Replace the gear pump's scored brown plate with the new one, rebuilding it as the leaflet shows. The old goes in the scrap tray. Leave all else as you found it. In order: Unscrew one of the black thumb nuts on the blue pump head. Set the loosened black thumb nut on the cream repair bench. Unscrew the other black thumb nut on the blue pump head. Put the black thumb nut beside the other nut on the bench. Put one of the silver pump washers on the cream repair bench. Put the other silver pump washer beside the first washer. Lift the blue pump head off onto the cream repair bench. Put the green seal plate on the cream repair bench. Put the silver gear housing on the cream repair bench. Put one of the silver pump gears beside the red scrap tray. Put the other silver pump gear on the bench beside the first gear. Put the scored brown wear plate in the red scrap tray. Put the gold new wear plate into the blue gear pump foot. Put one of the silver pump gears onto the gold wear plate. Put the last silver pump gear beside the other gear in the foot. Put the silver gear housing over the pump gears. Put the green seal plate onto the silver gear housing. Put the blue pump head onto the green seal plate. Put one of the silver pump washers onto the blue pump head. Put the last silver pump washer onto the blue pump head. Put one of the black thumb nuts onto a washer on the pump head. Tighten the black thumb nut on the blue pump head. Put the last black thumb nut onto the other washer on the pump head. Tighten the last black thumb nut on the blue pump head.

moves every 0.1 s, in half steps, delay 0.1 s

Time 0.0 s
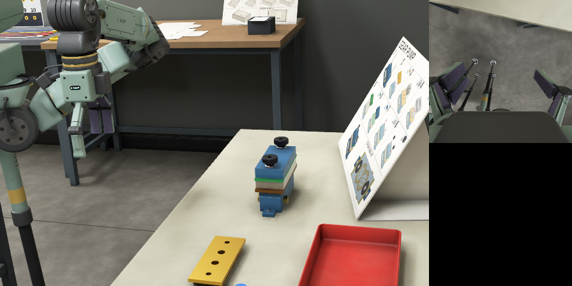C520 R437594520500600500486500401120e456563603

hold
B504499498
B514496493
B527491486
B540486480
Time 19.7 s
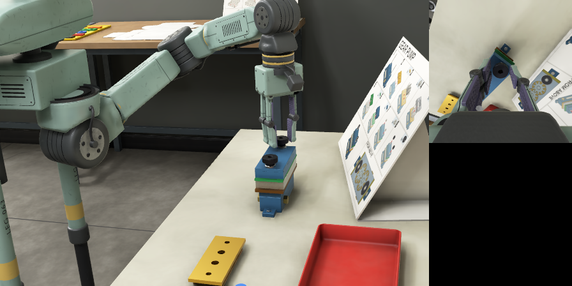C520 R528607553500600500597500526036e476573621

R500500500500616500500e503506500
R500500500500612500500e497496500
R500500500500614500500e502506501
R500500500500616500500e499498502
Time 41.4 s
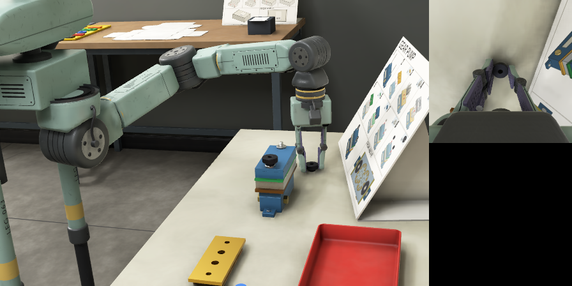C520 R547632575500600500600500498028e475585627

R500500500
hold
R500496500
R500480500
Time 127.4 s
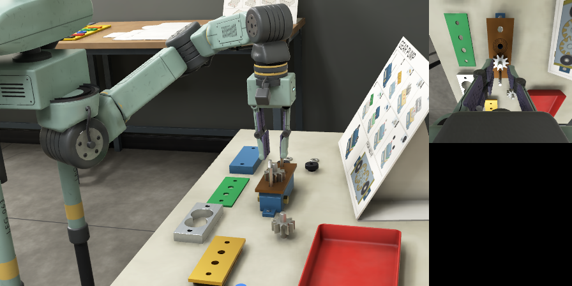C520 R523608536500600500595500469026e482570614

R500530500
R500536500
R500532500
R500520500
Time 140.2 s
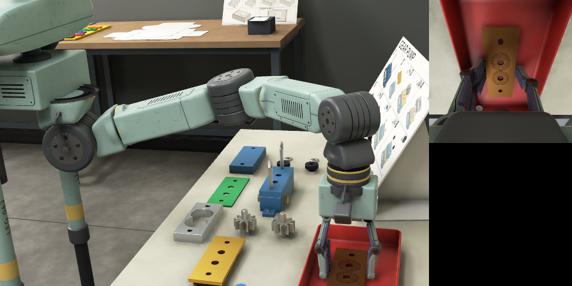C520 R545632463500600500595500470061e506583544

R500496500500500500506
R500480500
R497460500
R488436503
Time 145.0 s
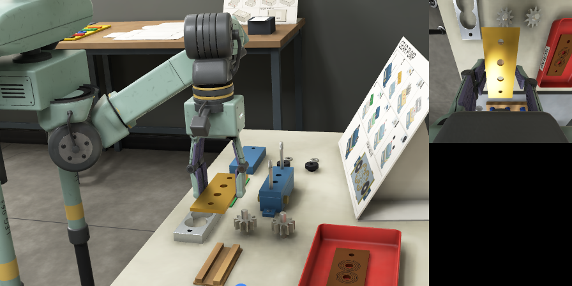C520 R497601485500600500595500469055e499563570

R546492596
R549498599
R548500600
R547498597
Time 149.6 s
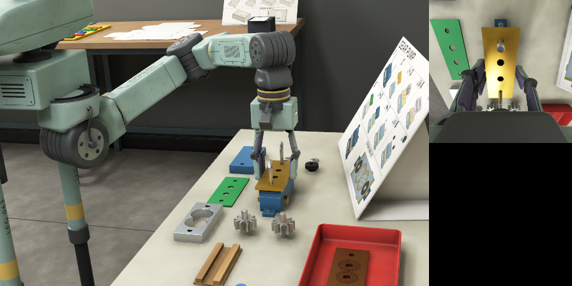C520 R524622540500600500595500470055e482577618

R500504500
hold
hold
R500498500
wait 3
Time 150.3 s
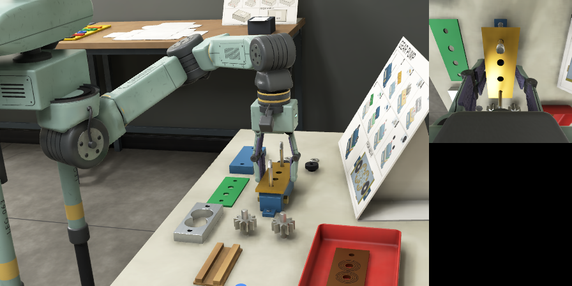C520 R524622540500600500595500470055e482577618

R500500500500500500510
hold
hold
hold
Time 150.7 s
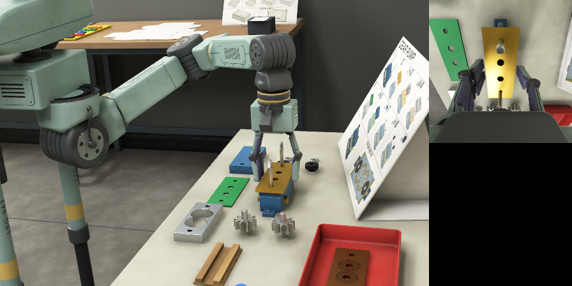C520 R524622540500600500595500470066e482577618

R500494500
R500476500
R500452500
R500426500
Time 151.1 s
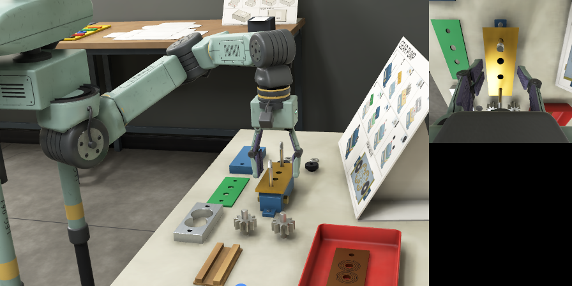C520 R524617540500600500595500470066e481575618

R496412492500500500460
R486416472
R475436449
R463468425
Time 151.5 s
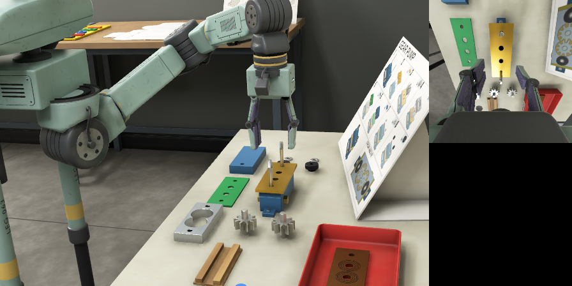C520 R522601535500600500595500469052e482566612

R457492411
R453502405
R455506407e531488441
R458520416e542514444
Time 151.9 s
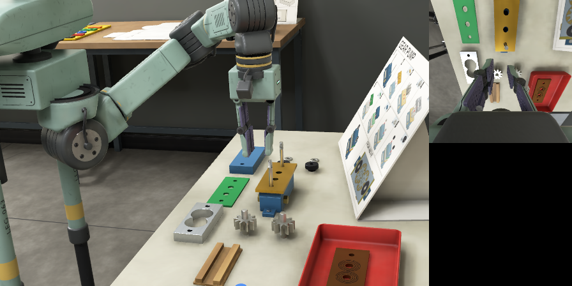C520 R513600518500600501595500470026e486562603

R465540429e540526453
R477560450e529526471
R487568470
R492562487
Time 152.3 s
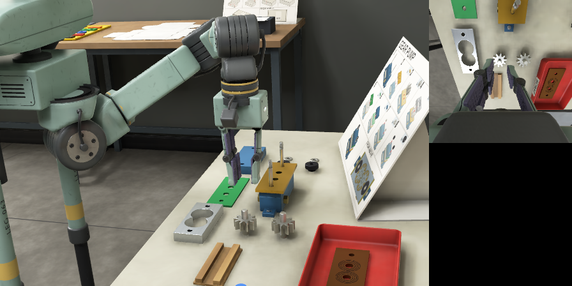C520 R507611504500600501595500470026e494566592

R498544496
R500520500
hold
R500500500
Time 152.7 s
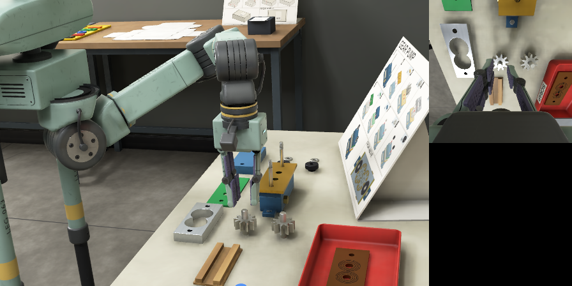C520 R506617504500600500595500470026e495569592

hold
R500506500
R500520500
R499532502
R499534502
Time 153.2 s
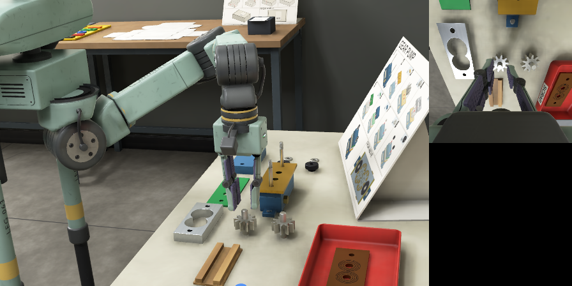C520 R506620504500600500595500470026e496570593

R502528501
R500516500
hold
R500500500
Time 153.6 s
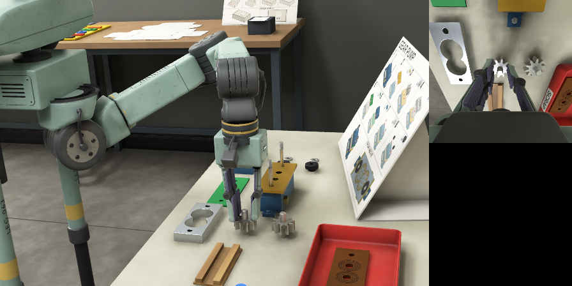C520 R506625504500600500595500469026e496572593

R502500501500500500474
hold
R500500500
hold
hold
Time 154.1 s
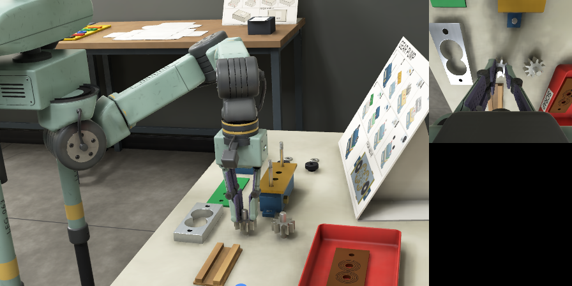C520 R506625504500600500595500469014e496572593

hold
hold
hold
hold
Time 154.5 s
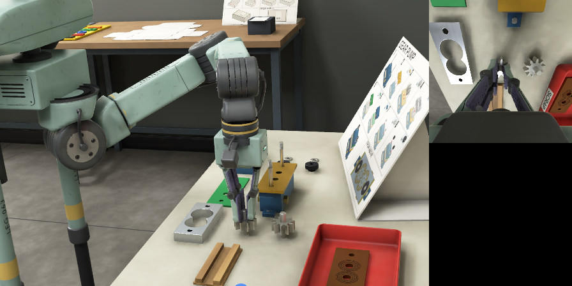C520 R506625504500600500595500469010e496572593

hold
R500476500
R500450500
R500420500
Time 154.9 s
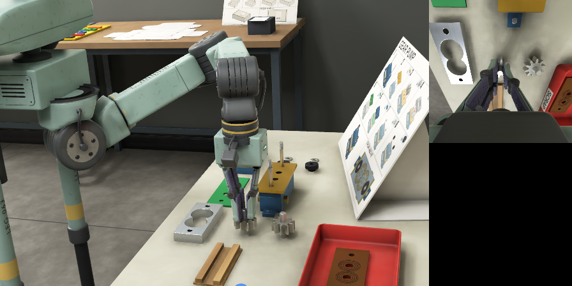C520 R506623504500600500595500469009e496572593

R502400501
R504392511
R514398525
R528420553
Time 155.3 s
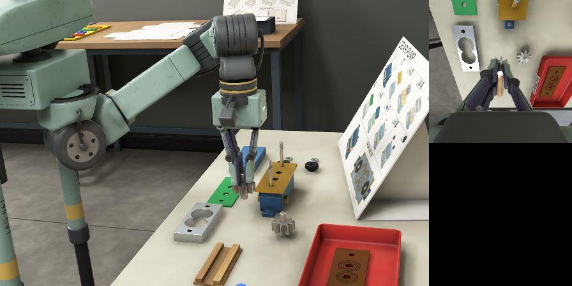C520 R507604505500600500595500469009e493564592

R542446578
R550476594
R553494599
R548512596
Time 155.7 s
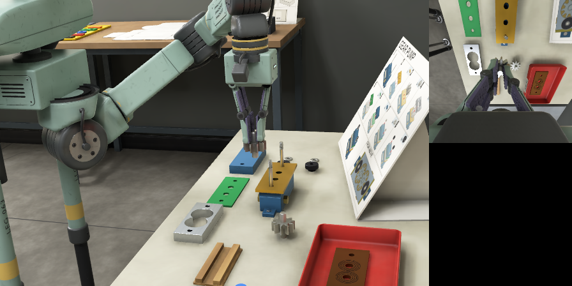C520 R514592519500600500595500469009e488563600

R542528584
R526554549
R511576518
R502574501
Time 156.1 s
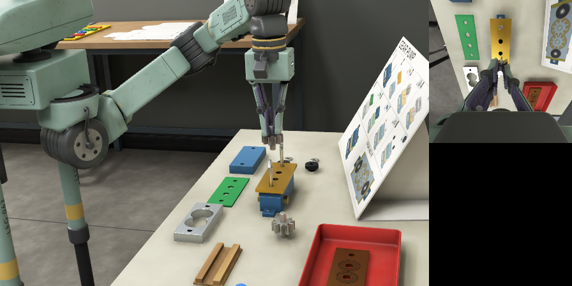C520 R523598536500600500595500470009e485570611

R498558499
R499530502
hold
R500500500
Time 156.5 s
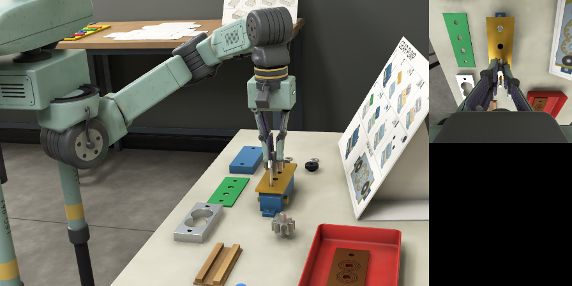C520 R523610536500600500595500469009e486576613

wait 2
R500502500
R500504500
R500506500
R500508500
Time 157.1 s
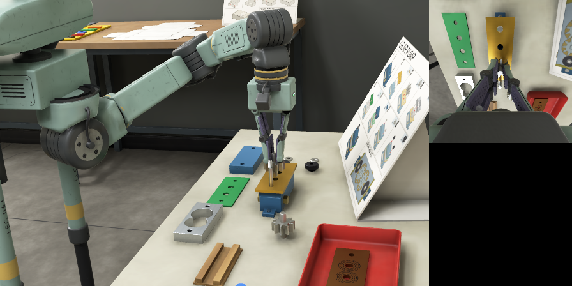C520 R523610536500600500595500469009e486577613

R500510500e495494504
R500510500e489484504
R498508499e488480503
R498510499e490484503
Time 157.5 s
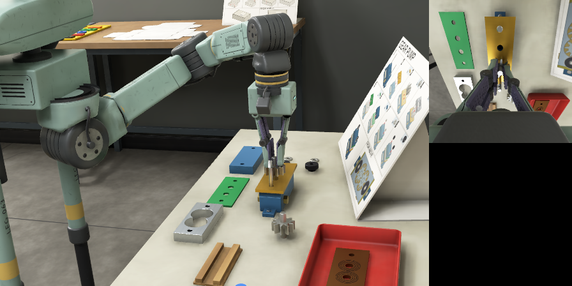C520 R523613536500600500595500470009e485575614

R500510500e493490502
R500510500
R500510500
R500508500
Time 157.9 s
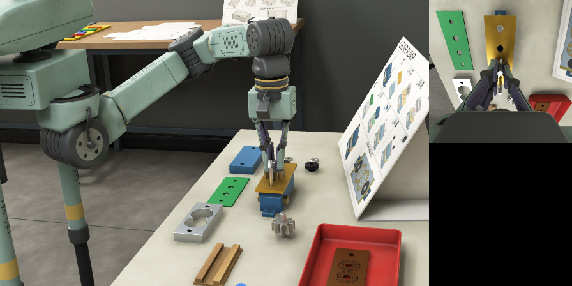C520 R523615536500600500595500469009e483573615

R500504500
hold
hold
R500504500500500500517
hold
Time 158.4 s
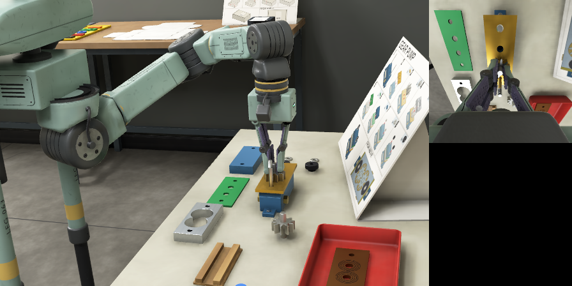C520 R523616536500600500595500469009e484574615

hold
hold
hold
hold
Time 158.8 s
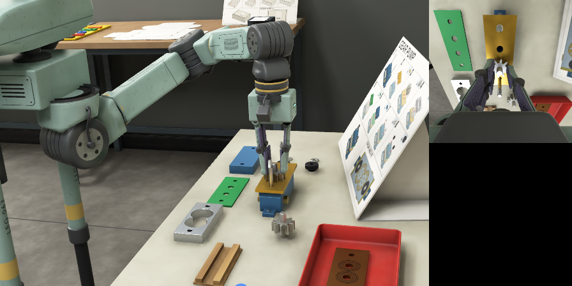C520 R523616536500600500595500470026e484574615

R500490500
R499470502
R500444497
R500422487500496500500
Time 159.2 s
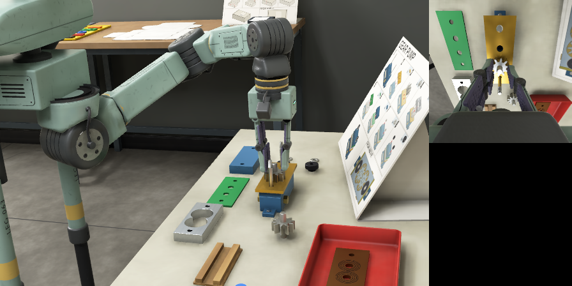C520 R523613536500600500595500469026e483573614

R501428461500494500500
R500458426500492500500
R500486400500490500500
R500498390500490500500
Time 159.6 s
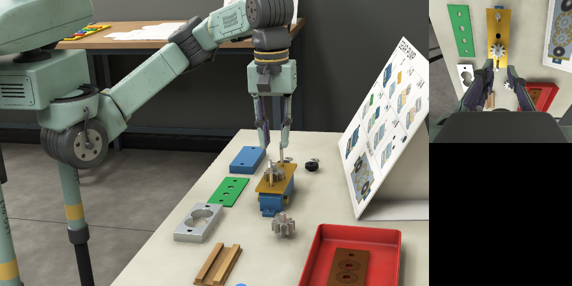C520 R523600528500600500596500473026e486565606

R500510396500490500500
R502524404498490499500
R500544426498490499500e532518447
R501564446498490499500e538546466
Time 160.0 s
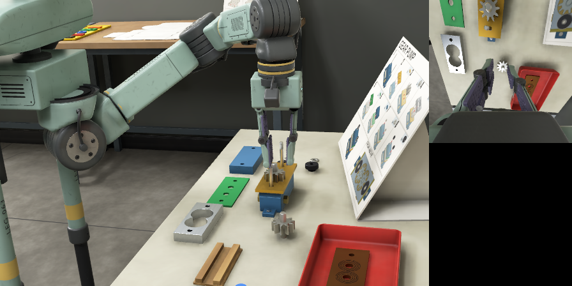C520 R523602507500600501598500480026e493562589

R500570470e530550487
R501562486498496499500
R498540496
R500518500
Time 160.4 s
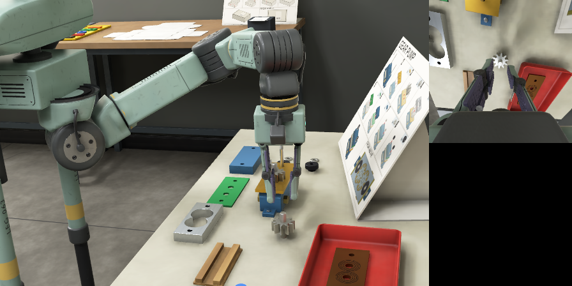C520 R523615499500600500599500485026e499570584

hold
hold
hold
R500514500
R502530501
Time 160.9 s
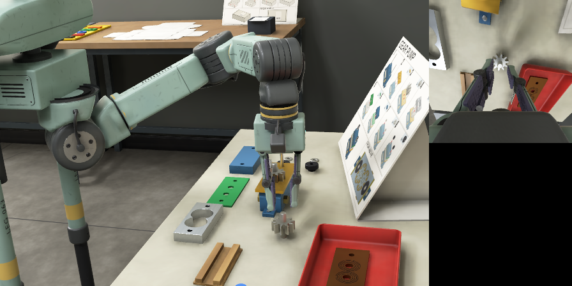C520 R523617499501600500599499486026e499571585

R502538501
R500532500
R498520499
R500508500
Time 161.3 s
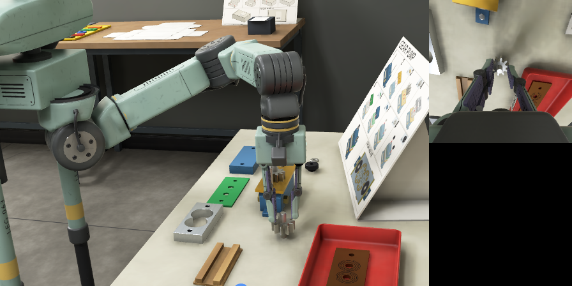C520 R523624499500600500599500485026e500574585

hold
R500500500499500502474
hold
hold
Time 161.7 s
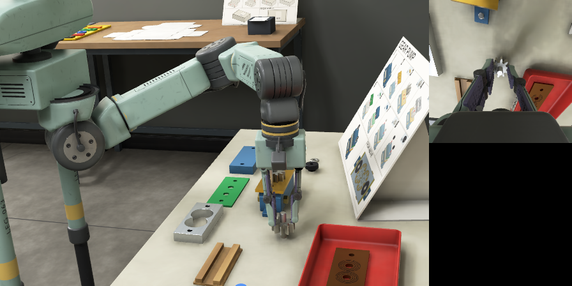C520 R523625499500600500599500485026e500574586

hold
hold
hold
hold
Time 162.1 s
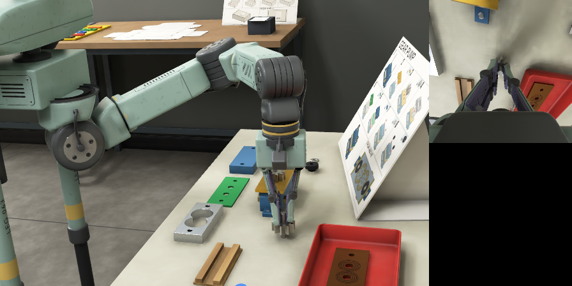C520 R523625499500600499599500486010e500575586

hold
hold
hold
R500478500
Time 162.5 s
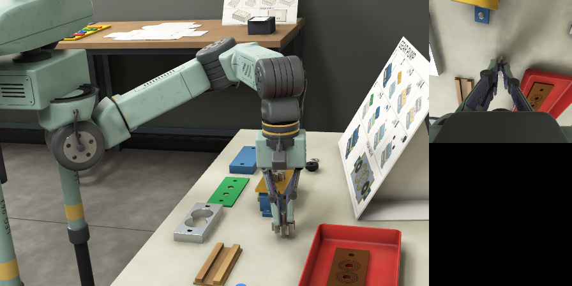C520 R523625499500600499599500486009e500575586

R500452500
R500422500
R499402502
R500394510501504498500
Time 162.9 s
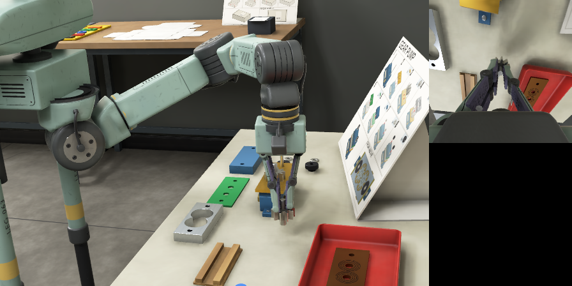C520 R523616499500600499599500486009e499571585

R501394526501506498500
R504418555502508501500
R505446584502508501500
R506472602500510500500
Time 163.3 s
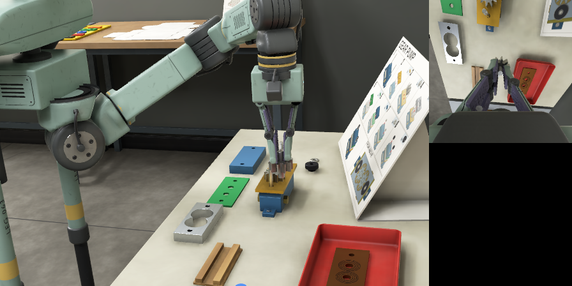C520 R523595504500600500598500482009e495562585

R506490609500510500500
R505500614502508501500
R506504612502508501500
R505514601502510501500
